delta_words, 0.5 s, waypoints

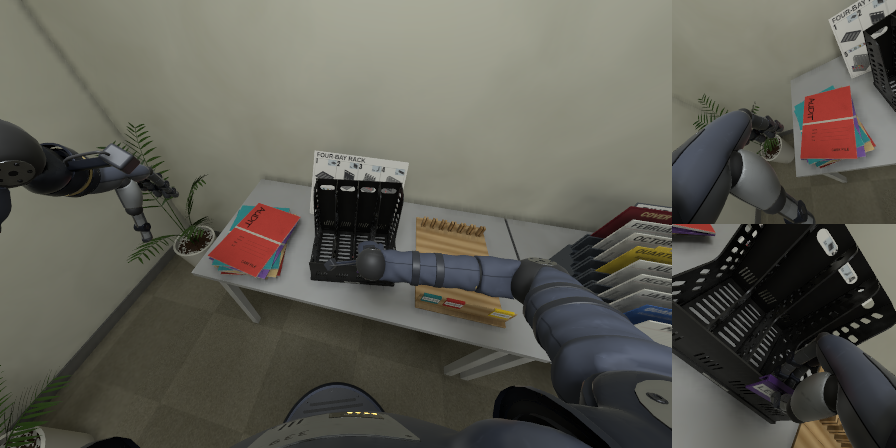R 98 637 379, 15 99 3, 2 -3 100, 3, tips 14 36 125, 24 54 125, 5 55 125, -10 43 56, -22 41 51. L -348 317 308, 0 100 0, 10 0 -99, 96, tips 15 12 123, 21 -106 124, 4 -106 125, -12 -107 122, -28 -104 102. Base. Head -6 49. Camera 1561, 0 75 66, 100 0 0

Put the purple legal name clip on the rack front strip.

R left 154 up 5 away 29 tipaway 1 cw 6 tipright 1 close 3t502515495i498492497m500494497r500500500l500500500 L left 1 tipaway 0 B500500500 E501500
